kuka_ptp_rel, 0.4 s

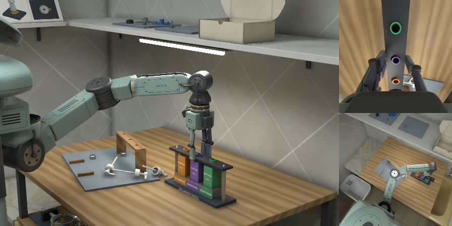R joints -19 111 87 76 -110 -98 31, 767 -210 144, 0 0 -100, -100 -1 0, 47. Torso joints 620. Base. Camera -290 -1495 704, 57 79 -24, 81 -59 0

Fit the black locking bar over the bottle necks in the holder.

PTP_REL {A1 -0.10, A2 -0.51, A3 0.16, A4 0.48, A5 0.41, A6 0.41, A7 -0.23}
GRIP(36.1)
